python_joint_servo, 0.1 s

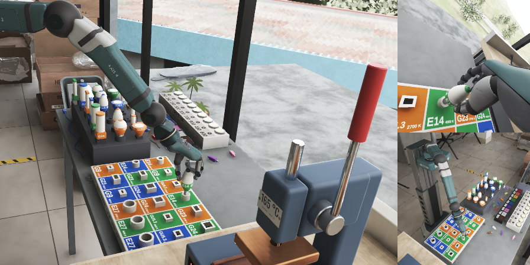R joints 31 77 62 2 2, 682 -357 119, 3 0 -100, 84 -54 2, 21, tips 7 21 125, 25 70 126, 6 45 69. Torso joints 937. Base. Camera 187 -1330 787, 42 80 -42, 90 -43 10
arm.servo_j([0.543, 1.342, 1.088, 0.044, 0.030])
arm.gripper.move(0.021)
arm.move_thumb(0.007, 0.021, 0.125)
arm.move_index(0.025, 0.070, 0.126)
arm.move_middle(0.006, 0.045, 0.069)
torso.move(0.937)
base.move(0.000, 0.000, 0.000)

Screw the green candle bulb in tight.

arm.servo_j([0.544, 1.342, 1.087, 0.044, 0.030])
arm.gripper.move(0.008)
arm.move_thumb(-0.003, 0.031, 0.125)
arm.move_index(0.033, 0.061, 0.125)
